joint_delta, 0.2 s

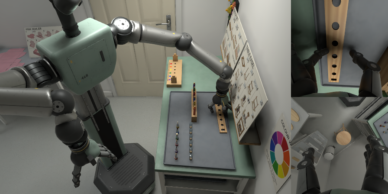R joints 138 44 -131 112 -73 29 61, 487 -275 424, 0 0 -100, 0 100 0, 126, tips 0 -75 145, 23 74 147, 0 74 147, -23 74 147. L joints 56 53 -80 49 -64 -3 124, 513 537 31, 0 -1 -100, -77 -64 1, 51, tips 0 35 145, 23 -103 129, 0 -34 146, -23 -102 129. Torso joints 930. Base. Camera 932 -333 1114, -57 43 -70, 69 71 -12

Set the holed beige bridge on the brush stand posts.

R499497501497500502500500 L501473489450491524477496t500496500i500500500m500500501r500500500 T499 B500500500
